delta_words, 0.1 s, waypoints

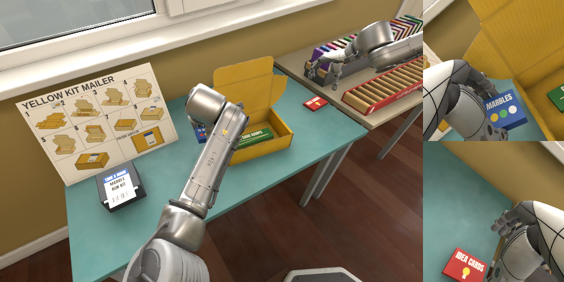R 406 532 764, 0 100 0, -51 0 86, 89, tips 10 -2 134, 25 104 135, 7 104 135, -12 104 132. L -51 522 504, 4 100 1, 34 0 -94, 50, tips 13 -16 134, 25 -82 136, 7 -83 135, -11 -84 131. Base. Camera 649, -5 75 66, 100 7 0

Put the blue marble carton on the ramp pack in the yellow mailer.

R away 1 open 1t500500500i500499500m500500501r500499500 L right 67 down 2 away 24 tipaway 2 tipright 6 close 14t499482497i499510498m500506499r500503500 B500500500
